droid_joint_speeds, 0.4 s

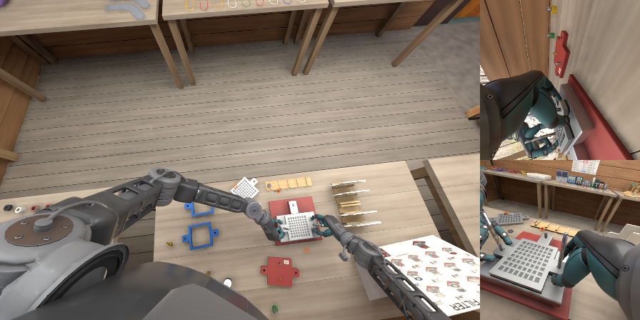R joints 30 65 -87 84 -19 19 97, 347 -298 60, -22 37 -90, 85 53 1, 23, tips 14 22 124, 14 74 125, 7 45 63, -10 43 57. L joints 28 14 -92 75 105 -22 -150, 262 -167 56, 42 -65 -63, 84 54 1, 24, tips 15 -19 124, 15 -72 125, 6 -45 63, -10 -42 57. Torso joints 667. Base. Camera 208 24 923, 30 15 -94, 44 -90 0

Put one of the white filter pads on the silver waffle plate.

[0.23, 0.22, -0.14, 0.22, -0.11, 0.02, 0.21, 0.69, 0.001, 0.003, 0.000, 0.003, -0.007, 0.000, 0.000, -0.002, 0.014, 0.000, -0.001, 0.014, 0.19, 0.28, -0.24, 0.50, -0.29, 0.19, 0.51, 0.69, 0.000, -0.009, 0.000, 0.000, 0.004, 0.000, 0.000, 0.003, 0.015, 0.000, 0.002, 0.014, 0.000, 0.000, 0.000, 0.000]
